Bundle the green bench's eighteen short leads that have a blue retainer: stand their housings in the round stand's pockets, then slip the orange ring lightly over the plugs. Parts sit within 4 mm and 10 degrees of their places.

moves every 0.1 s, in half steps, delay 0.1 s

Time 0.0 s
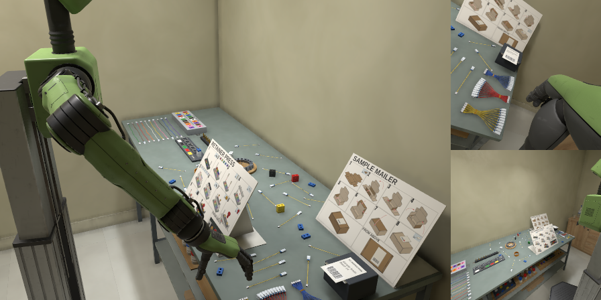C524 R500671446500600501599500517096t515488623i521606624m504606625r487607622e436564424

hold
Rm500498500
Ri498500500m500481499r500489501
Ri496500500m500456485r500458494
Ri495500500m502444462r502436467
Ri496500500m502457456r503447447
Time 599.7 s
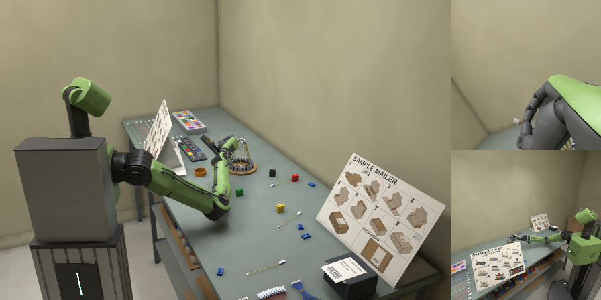C524 R499689704462518591586469541000t518539606i520551608m506544570r490541562e492705579

hold
hold
hold
R504498501500502506500
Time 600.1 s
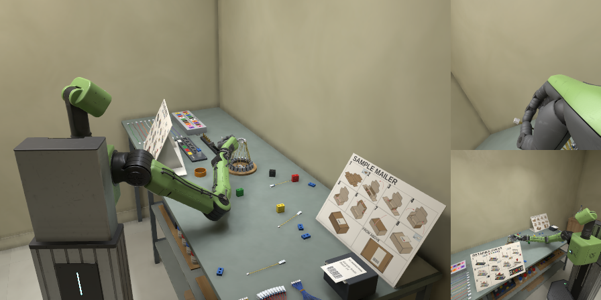C524 R499689704462518591585468542000t518539606i520551608m506544570r490541562e492705579

R510498501500504514500
R516500504500506523500
R521500504502508530500
R527500504502510535500
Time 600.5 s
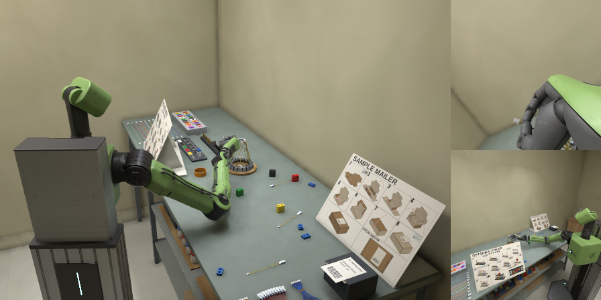C524 R501689704463513592590478539000t518539606i520551608m506544570r490541562e492705579

R527500504503512537500
R525502503503512537500
R523502503503510531500
R516502501502506521500
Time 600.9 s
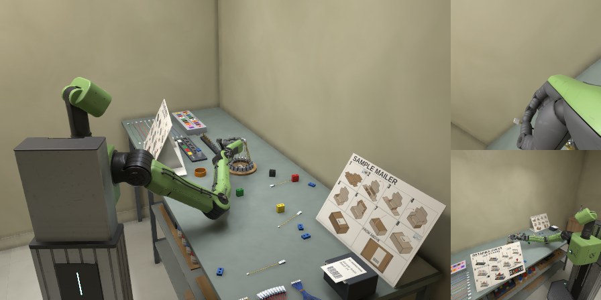C524 R507689705469502595595502531000t518539606i520551608m506544570r490541562e491705581

R508502500502504513500
R503504500
R500506500
R499508501499500501500
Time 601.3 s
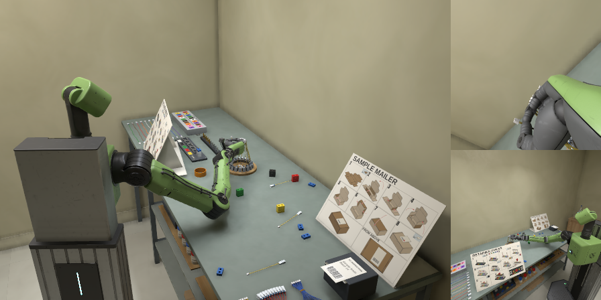C524 R509689705471498596595510529000t518539606i520551608m506544570r490541562e491705581

R499508501
R506506500499500496500
R511504500497498489500
R507506501497496477500
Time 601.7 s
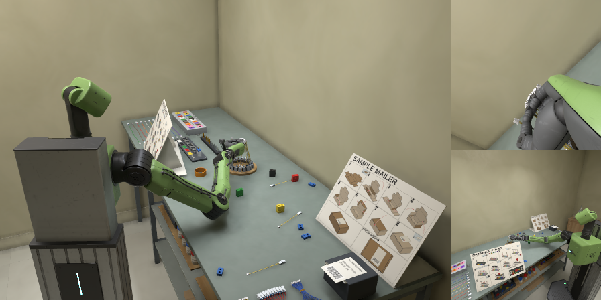C524 R510691705471500596595509529000t518539606i520551608m506544570r490541562e491706581

R500506503494494466500
R494506503494494463500
R494506503494494463500
R493508501494494466500
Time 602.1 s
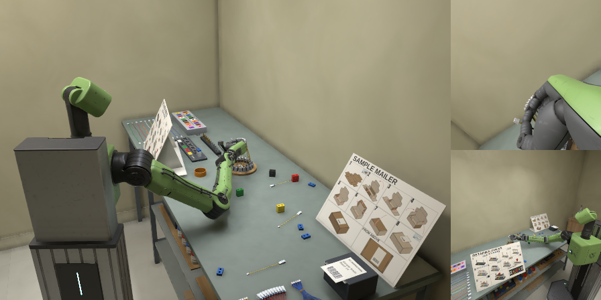C524 R510693706468511594594488533000t518539606i520551608m506544570r490541562e491705581

R492506500497492469500
R492506500498492470500
R493504499500492469500
R491504497501490470500
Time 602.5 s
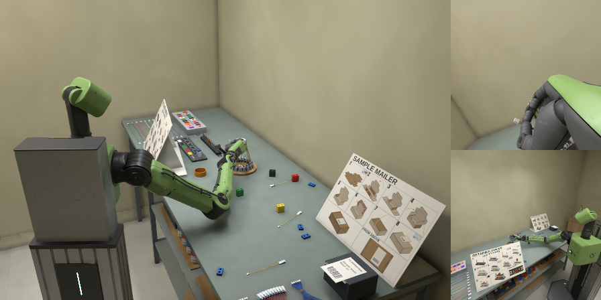C524 R508695706467521592586467538000t518539606i520551608m506544570r490541562e491705581

R493502496503490475500
R496502499503494486500
hold
hold
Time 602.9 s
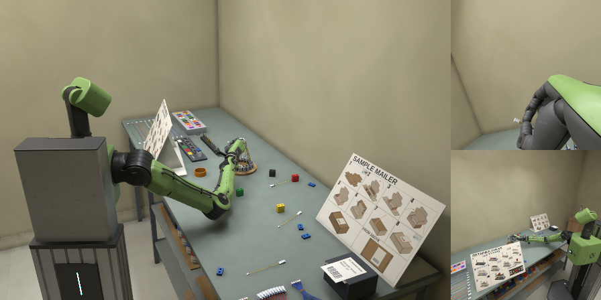C524 R507695705466524591578454542000t518539606i520551608m506544570r490541562e492705580

hold
R500498500499502504500
R501498501499504510500
R504496501499504516500
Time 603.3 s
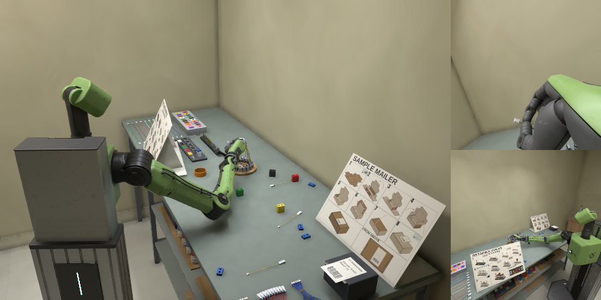C524 R507695705466524591580456541000t518539606i520551608m506544570r490541562e492705580

R506496503499506521500
R507496501499508524500
R506496500500508528500
R506492500502508533500
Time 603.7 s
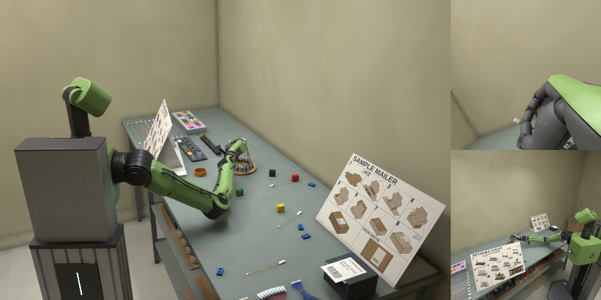C524 R508694706467519592588470538000t518539606i520551608m506544570r490541562e491705581

R506492500505508532500
R506494500505506532500
R504494499506506534500
R503494497505506532500
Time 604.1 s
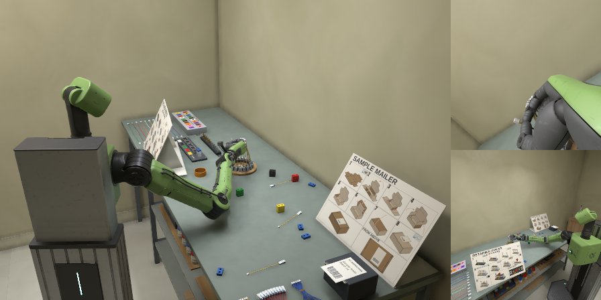C524 R510693706468509594594491532000t518539606i520551608m506544570r490541562e491705581

R499494499503506528500
R494492497504504521500
R493488499503502514500
R497490497501502507500
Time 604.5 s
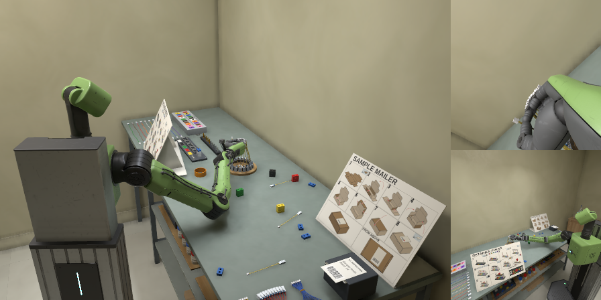C524 R509691705471500596595508529000t518539606i520551608m506544570r490541562e491706581

R496490499
R497492497
hold
R500498500
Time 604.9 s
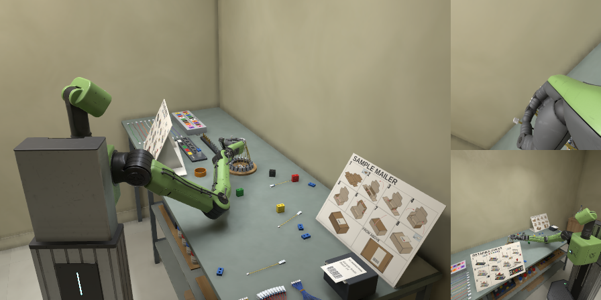C524 R509689705472499596595510528000t518539606i520551608m506544570r490541562e491705581

hold
hold
hold
R500502500
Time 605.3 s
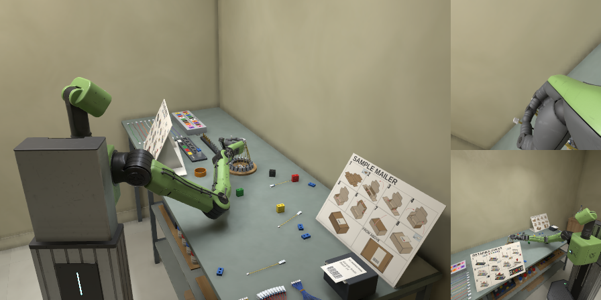C524 R509689705472499596595510528000t518539606i520551608m506544570r490541562e492705581

R500504500
R499506499
R499506499
R499506499499500501500
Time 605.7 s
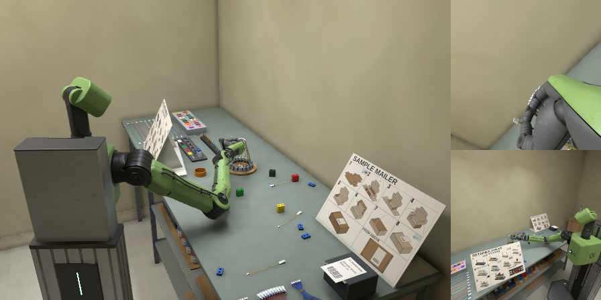C524 R509690705471499596595510529000t518539606i520551608m506544570r490541562e491705581

R500508500
hold
hold
hold
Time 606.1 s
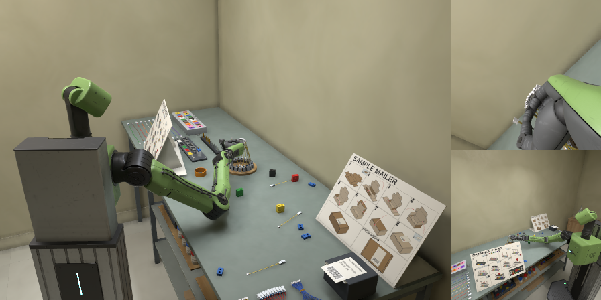C524 R509691705472499596595511528000t518539606i520551608m506544570r490541562e491706581

R504500501500500494500
R511502503500498489500
R510502504497496477500
R506502506495494468500
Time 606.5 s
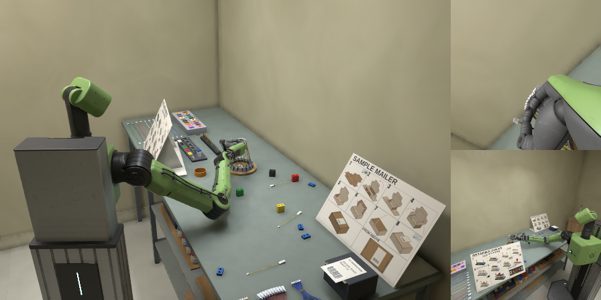C524 R510691705470501596595505529000t518539606i520551608m506544570r490541562e491705581

R501502504495494468500
R501504501495496473500
R500502500497498483500
hold
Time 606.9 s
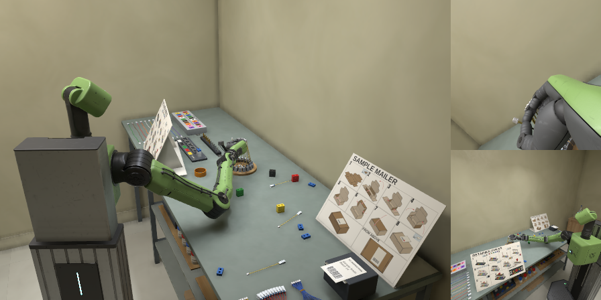C524 R511692706468510594594487533000t518539606i520551608m506544570r490541562e492705581

hold
R494502500498498490500
R492506500497496477500
R489508500497494475500
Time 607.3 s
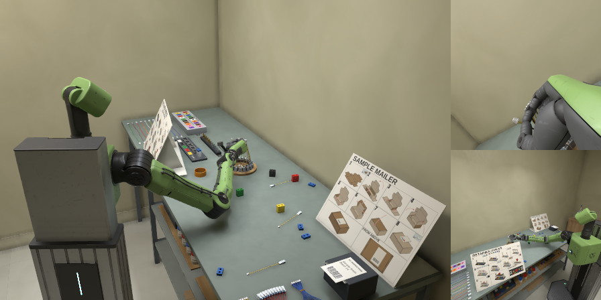C524 R510693706468514594592480534000t518539606i520551608m506544570r490541562e492705581

R489508500497494475500
R490506499498492473500
R490506499501492473500
R493504499503492477500
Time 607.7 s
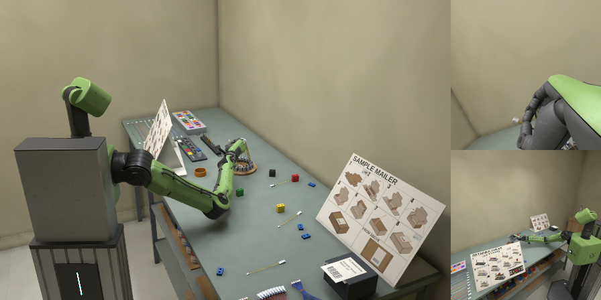C524 R508695706467522592584463539000t518539606i520551608m506544570r490541562e491705581

R494502497503492483500
R497502497503496489500
R499500499501498496500
hold
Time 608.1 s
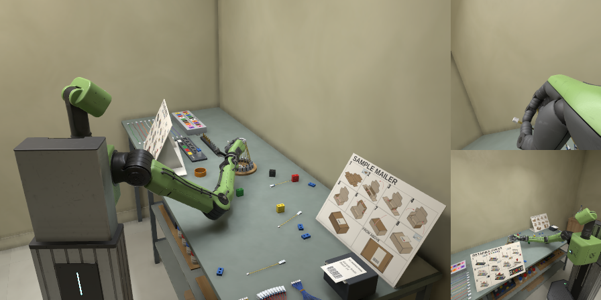C524 R507695705466524591578454542000t518539606i520551608m506544570r490541562e492705580

hold
Ri500498499
Rt500501500i500499500
R500500500t500499500i500501500
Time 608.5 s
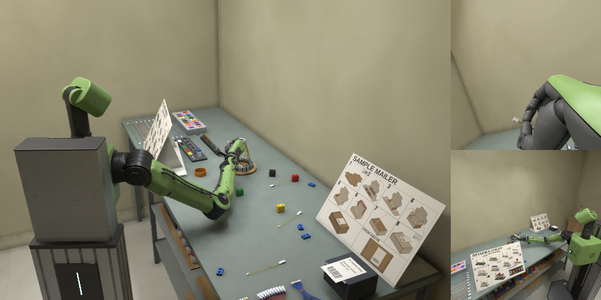C524 R507695705466524591578454542000t518539606i520551608m506544570r490541562e492705580

Rt500498500i500502500
Rt500496500i500504500
Rt500493500i499509500m500500501r500500501
Rt500494501i499509500m500500502r500500502
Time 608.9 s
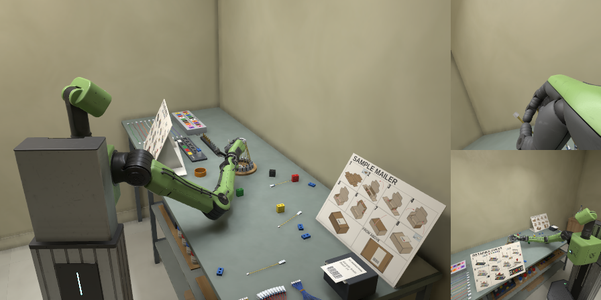C524 R507695705466524591578454542000t518537606i520553608m506544570r490541562e492705580

Rt500497500m500500503r500500503
Ri499503500
Rm500500502
hold
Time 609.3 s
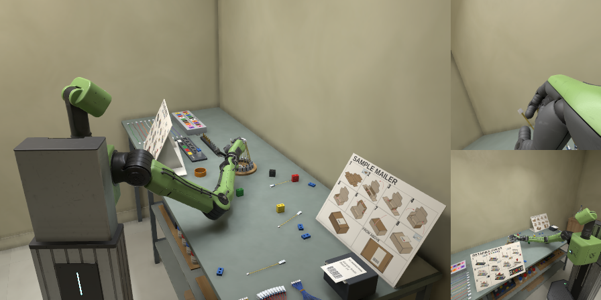C524 R507695705466524591578454542006t518532607i519562608m506543573r490541565e492705580

hold
R500500497r500500501
R504500487499498499500
R510498476496496496500
R512498467494494494500
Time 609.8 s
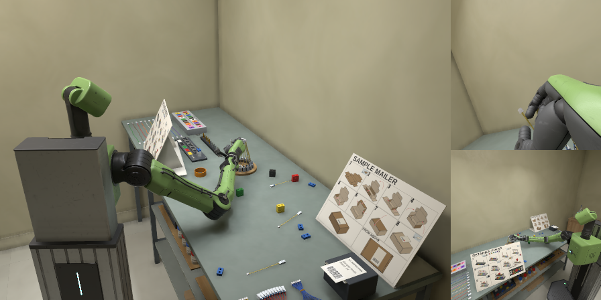C524 R507695704465525590578454543006t518532606i518562608m506543574r490541566e493704579

R514498466494490494500
R517490460493486493500
R518478456493480490500
R514460460496474490500
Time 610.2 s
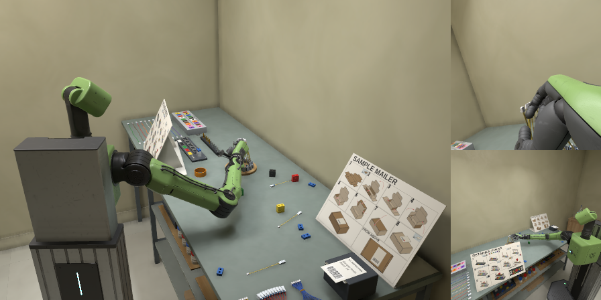C524 R510695697460530587573452550006t518532606i518562608m506543574r490541566e500696571

R511450469500474492500
R505464483501482496500
R503486494
hold
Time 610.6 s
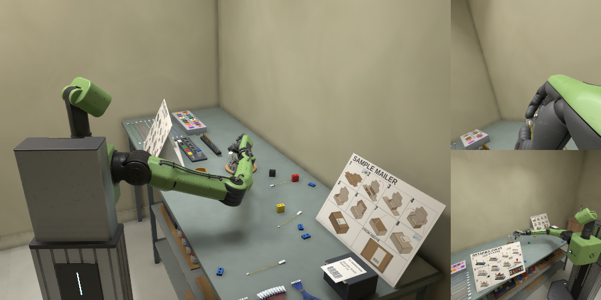C524 R512687690448534579560449561006t518532606i518562608m506543574r490541566e508682566

hold
hold
Rt512506502i499505503m500500505r500499501
Rt534521500i497537510m498511532r500500518
Rt545539489i503565501m496554551r497523546
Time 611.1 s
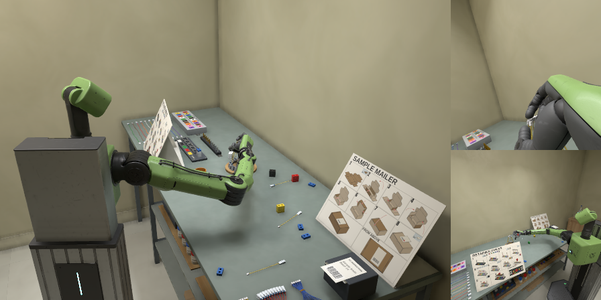C524 R512686690448534579560449562005t520533607i518563609m506543575r490540567e508681567

Rt536552475i509571485m498598531r493574548
Rt510553467i508547479m500599497r493601515
Rt494537475i507520486m502562476r495583487
Rt489520486i503503497m501513491r500531486
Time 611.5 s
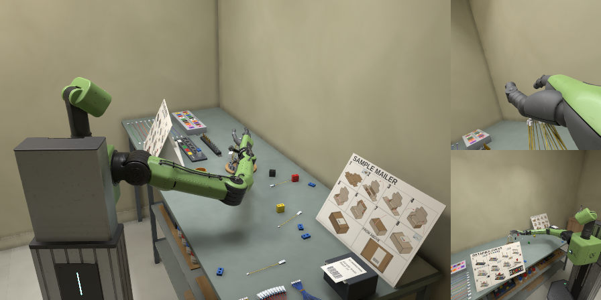C524 R512686690448534579560449562033t567575594i522632607m503613626r485581621e508681567

Rt493504500i499488511m500493505r500504496
Rt497487509i491460526m499453521r501479512
Rt489471513i490429527m500412500r503432510
Rt478458508i495419514m502410468r506407477
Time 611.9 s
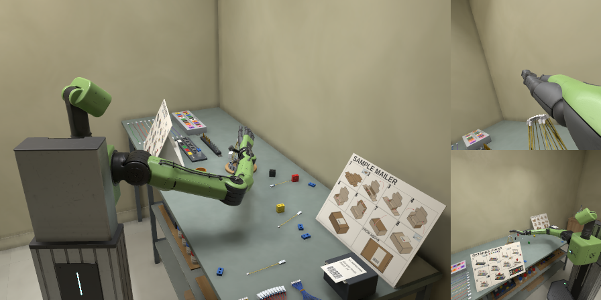C524 R512686690448534579560449562023t558602576i525635605m504643612r483636605e508681567

Rt468455496i499444502m503441452r506426452
Rt475467493i501475497r504467455
Rt486483495
Rt494493499i500498500m500499494r501499493
